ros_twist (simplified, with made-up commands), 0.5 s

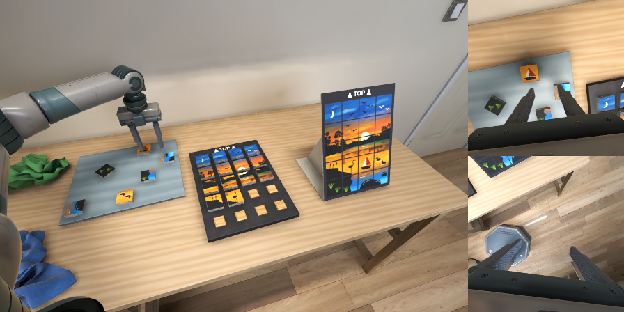R 386 -461 274, 0 0 -100, 0 -100 0, 128. L 629 504 68, 0 -1 -100, 51 -86 0, 60. Base. Head 17 44. Camera 132 24 611, 69 21 -70, 29 -96 0

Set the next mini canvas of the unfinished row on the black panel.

right_twist: {linear: {x: 0.000, y: 0.000, z: 0.000}, angular: {x: 0.00, y: 0.00, z: 0.00}}
right_gripper: {position: 0.128}
left_twist: {linear: {x: 0.021, y: 0.074, z: -0.029}, angular: {x: 0.00, y: 0.00, z: -0.02}}
left_gripper: {position: 0.060}
cmd_vel: {linear: {x: 0.000, y: 0.000}, angular: {z: 0.000}}
head: {pan: 0.00, tilt: 0.00}
